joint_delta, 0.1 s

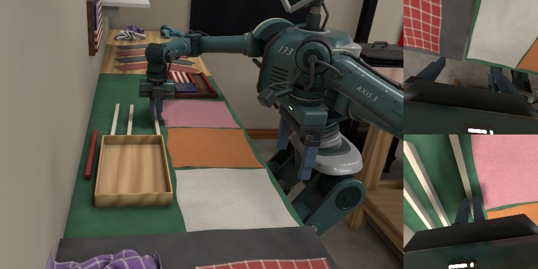R joints 78 36 -79 102 -98 96 -26, 454 -134 24, 0 0 -100, -100 -1 0, 11. L joints 101 108 -69 132 110 -115 28, 219 420 172, 0 0 -100, 0 -100 0, 110. Torso joints 319. Base. Camera 538 1061 535, -18 -89 -43, -98 16 8

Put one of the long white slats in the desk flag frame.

R502500501500502502500498
